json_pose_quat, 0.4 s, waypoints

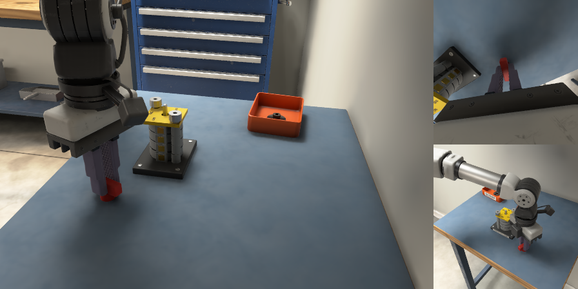R 589 -353 27, 1 -1 -100, -70 -72 0, 13. Camera 627 -784 322, 23 84 -49, 97 -25 3
{"arm": {"position": [0.589, -0.353, 0.027], "rotation": [0.001, 0.927, -0.375, 0.003], "gripper": 0.013}}

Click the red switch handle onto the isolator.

{"arm": {"position": [0.596, -0.347, 0.076], "rotation": [-0.001, 0.983, -0.186, 0.001], "gripper": 0.000}}
